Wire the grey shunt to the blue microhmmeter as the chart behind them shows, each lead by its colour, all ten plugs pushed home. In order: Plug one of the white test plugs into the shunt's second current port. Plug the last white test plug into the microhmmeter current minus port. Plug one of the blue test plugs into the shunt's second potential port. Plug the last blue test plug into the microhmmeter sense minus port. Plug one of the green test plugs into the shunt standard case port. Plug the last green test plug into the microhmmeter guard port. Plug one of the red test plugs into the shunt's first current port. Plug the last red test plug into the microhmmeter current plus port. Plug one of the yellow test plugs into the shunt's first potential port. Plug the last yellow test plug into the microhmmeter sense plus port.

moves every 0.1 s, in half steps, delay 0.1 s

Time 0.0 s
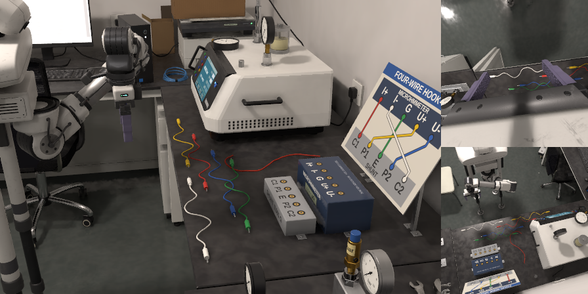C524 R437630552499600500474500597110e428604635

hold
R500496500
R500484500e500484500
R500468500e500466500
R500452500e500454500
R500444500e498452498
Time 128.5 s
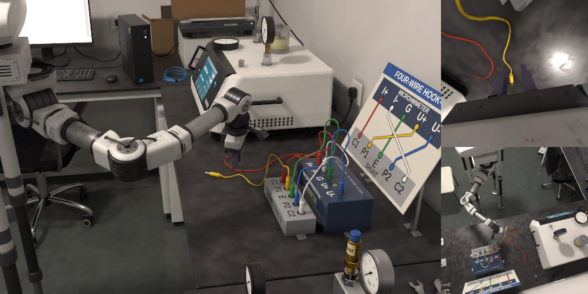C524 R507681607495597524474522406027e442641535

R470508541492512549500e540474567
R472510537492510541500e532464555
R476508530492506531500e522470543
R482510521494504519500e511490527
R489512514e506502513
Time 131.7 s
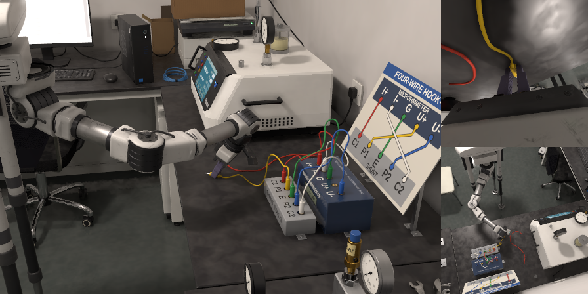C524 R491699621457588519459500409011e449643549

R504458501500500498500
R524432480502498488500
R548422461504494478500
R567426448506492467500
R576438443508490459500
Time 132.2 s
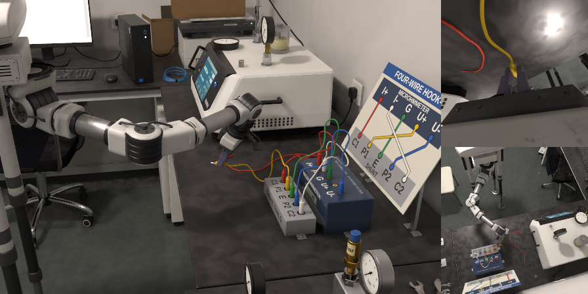C524 R498685616466592520462506408011e449636546

R579446438507488452500
R581450438506488450500
R583454439504486450500
R583458439502486449500
R586460437498488447500
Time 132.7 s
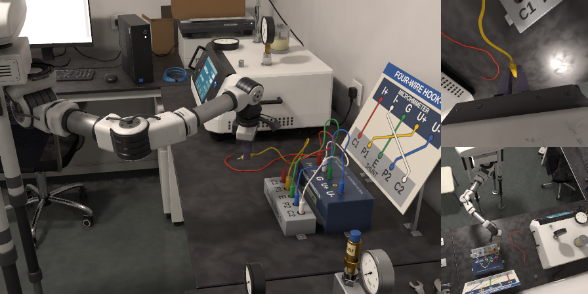C524 R519671600504597524479524405011e444627535

R586460435496488446500
R586462435496488448500
R586466435494490448500
R586470437492490447500
R586470437490490447500
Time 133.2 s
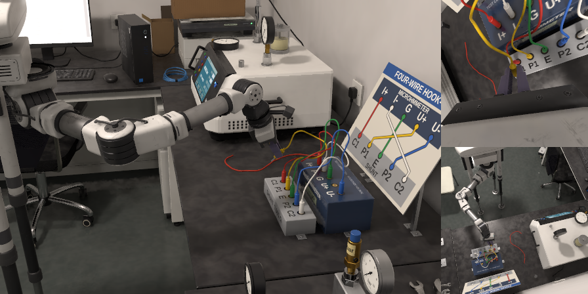C524 R539662585542588523500525403011e438626527

R586474435488492449500
R588478436486494448500
R590486436484494448500
R589496438485496452500
R581510451489498463500
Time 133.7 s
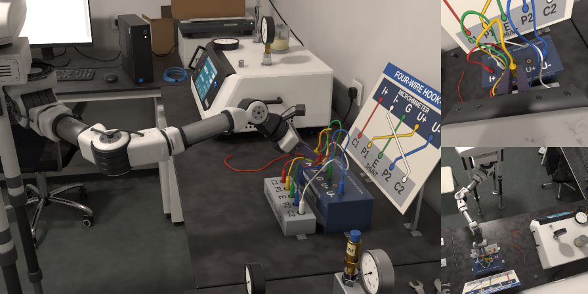C524 R564655567578560518517507402011e435631524

R566524464492500476500
R545526480
R526524493499502496500
hold
R502506498
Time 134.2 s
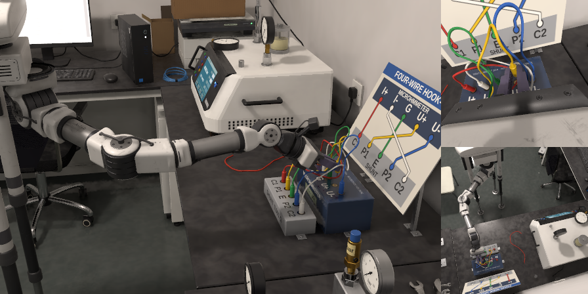C524 R577660561586549516518500402011e439637529

hold
hold
hold
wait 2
R499510506
R498518512498500498500
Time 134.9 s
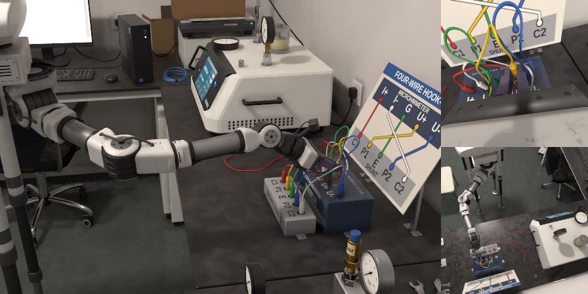C524 R577661560586549515517500402011e439637529

R498522512
R497522506
R497518504
R500514502
R502512500
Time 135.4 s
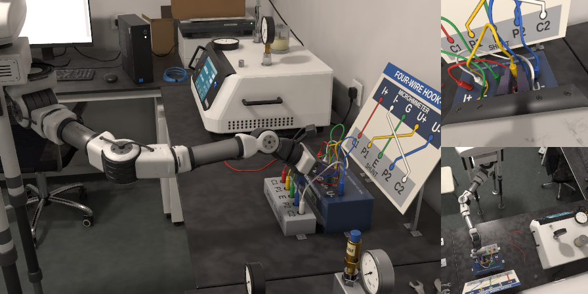C524 R576666562587548515517499402011e438640529

R500512500
R500510500
R500510500
hold
hold
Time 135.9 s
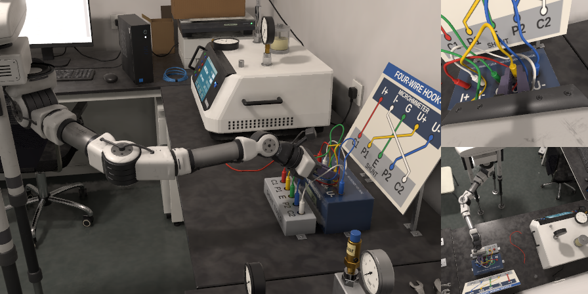C524 R576668562587547515517499402011e438641530

hold
R500514500
R500524500
R502532500
R502532500
R502532500
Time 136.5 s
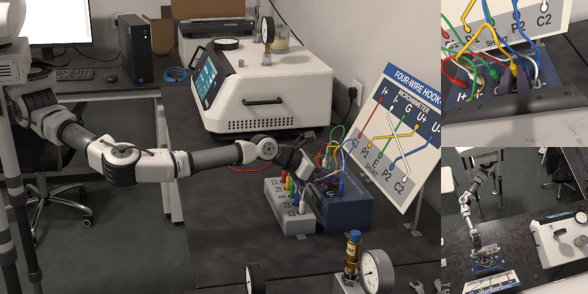C524 R576670562587547515518499402011e438643530

R502532500501500504500
hold
hold
hold
R502514500
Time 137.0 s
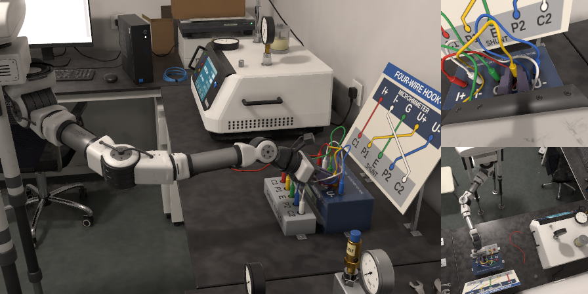C524 R576671562588545516518500402011e438644530

R502500500
R502498500
hold
hold
hold
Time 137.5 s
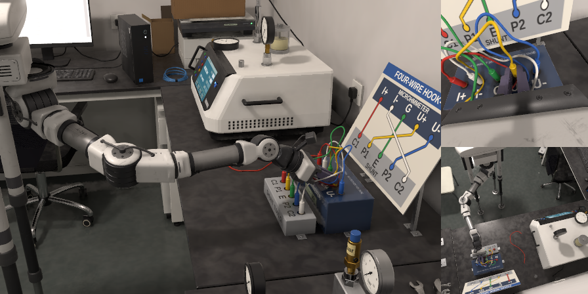C524 R577670562586548515518500402011e438643530

R500498500
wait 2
R500490500
R500482500
R500472500
R500468500
R500460502
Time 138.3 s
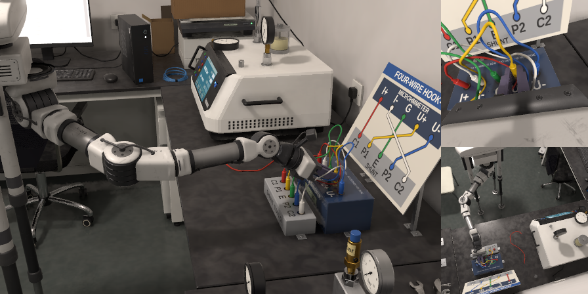C524 R577667562586548516518500402011e438641530

R499454504
R499440506
R498432508
R498436508
R499442506
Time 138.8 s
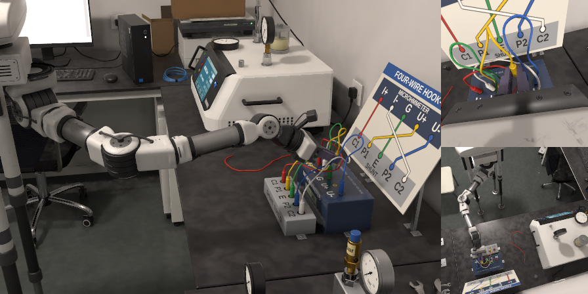C524 R576654563587548515518500402011e439635529

R499456504
R500472502
R502488500
hold
R500500500
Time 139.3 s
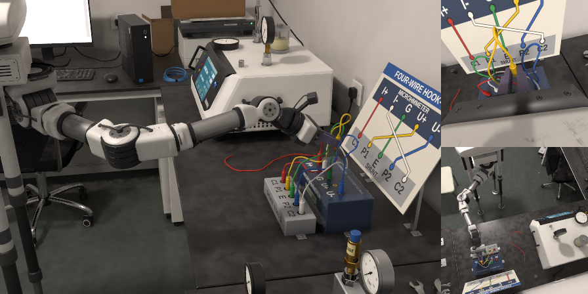C524 R576644564586548516518500402011e440630529

hold
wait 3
R508508491
R513516484
R514526480
R511534484
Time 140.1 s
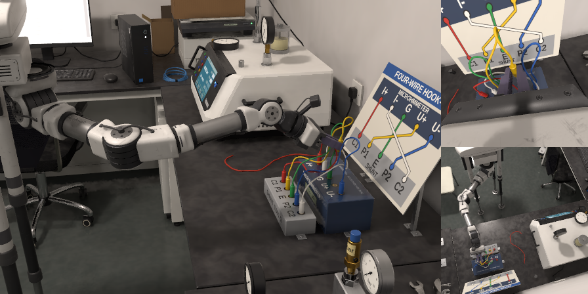C524 R578646562586548516518500402011e440630530

R508542489
R503546494
R496544497
R490540498
R488528500
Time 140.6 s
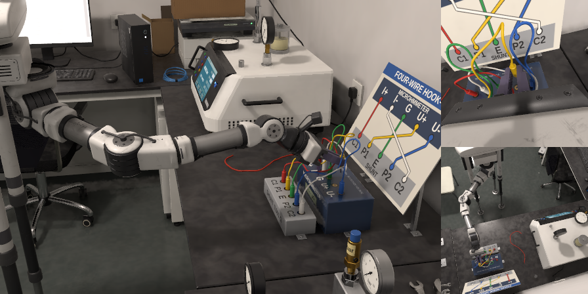C524 R579657560587548516518500402011e440635531

R490518500
hold
R498504500
hold
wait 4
R499508506
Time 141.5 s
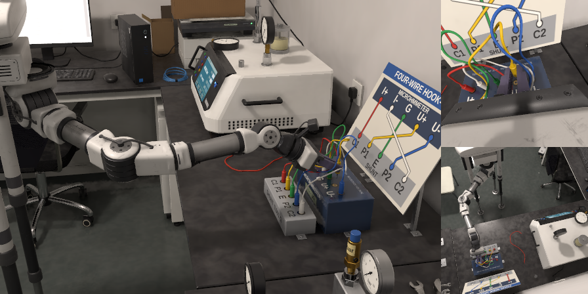C524 R577660560587548516518500402011e438638529

R498516512500500498500
R498524512
R498522508
R499518504
R500514502
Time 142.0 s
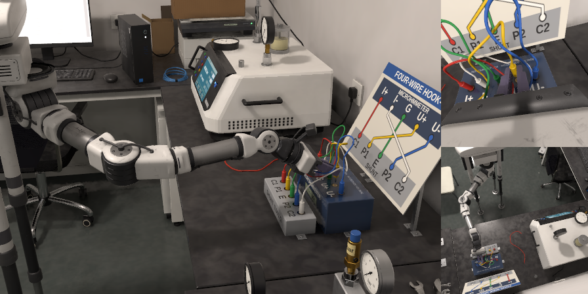C524 R577665562587547516518500402011e438641530

R500512500
R500510500
R500510500
R500510500
hold
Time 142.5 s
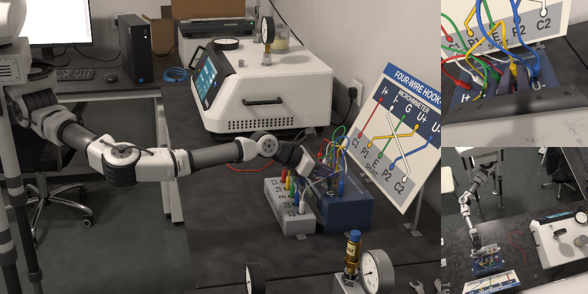C524 R576667562587547516518500402011e438642530

R500504500
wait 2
R500512500
R500522500
R500532500
R502534500
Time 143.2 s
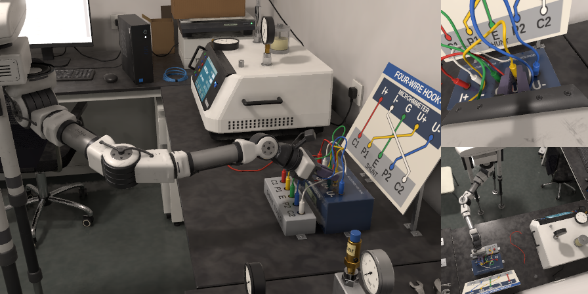C524 R576669562587546516518500402011e438644530

R502530500
R502530500
hold
hold
hold
R500510500
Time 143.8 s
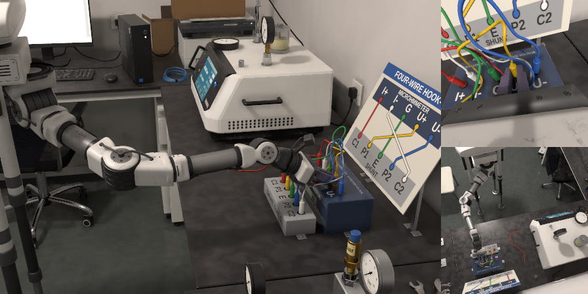C524 R576671562588545516518500402011e437646530

R500498500
R500496500
hold
hold
R500496500500500500516
hold
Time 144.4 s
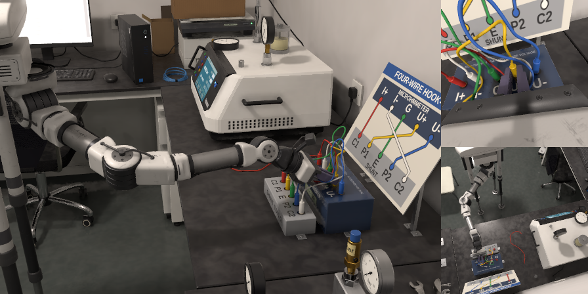C524 R577671562587547516518500402011e438645530

hold
hold
hold
hold
hold
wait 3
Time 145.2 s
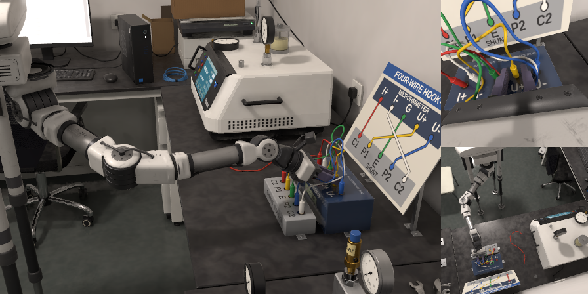C524 R577670562587547516518500402027e438644530

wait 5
R500502500
hold
hold
hold
R478490496
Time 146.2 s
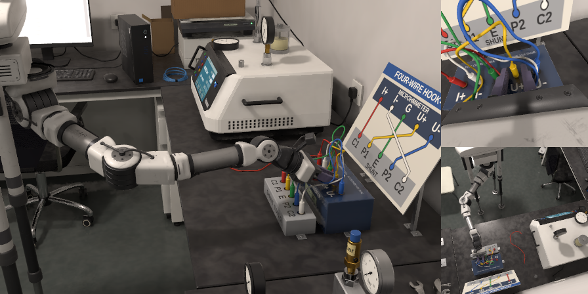C524 R577671562587547516518500402027e438644530

R457478492e465496459
R429462486e445494438
R411452485
R399448483
R396442482
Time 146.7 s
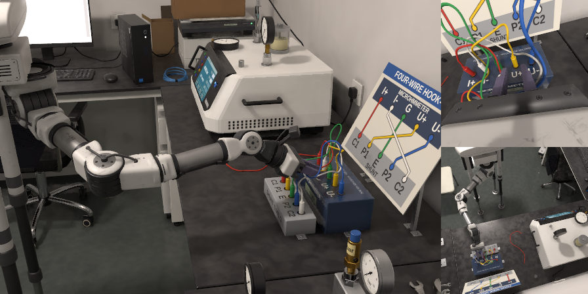C524 R563664560587547515517500402027e428644519

R396436482
R401432483
R417440488e441468460
R437450490e455470471
R460464494
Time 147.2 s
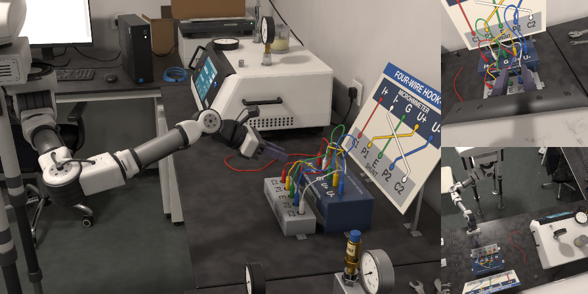C524 R538647555587546515517500401027e408641505

R478478496
R492490498
hold
hold
R500500500
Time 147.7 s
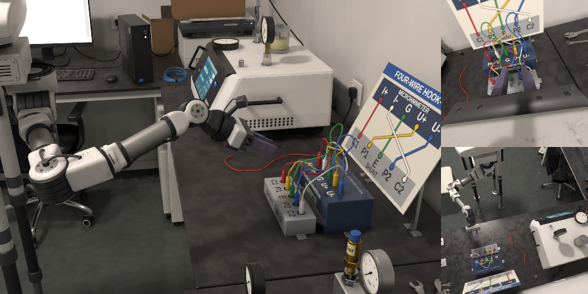C524 R532642554587547516517500402027e404638503

hold
hold
hold
hold
hold
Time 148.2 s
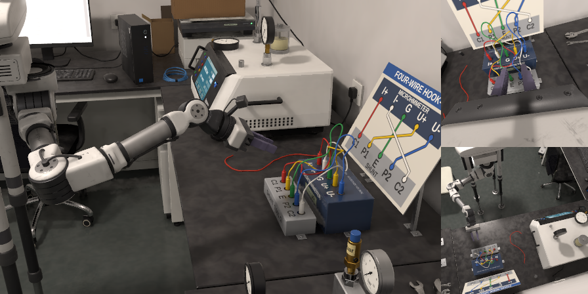C524 R532642554587547516518500402027e404638503

hold
hold
hold
hold
hold
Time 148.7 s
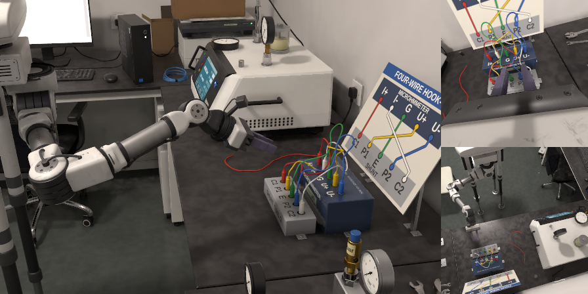C524 R532642554587547516518500402027e404638503

done
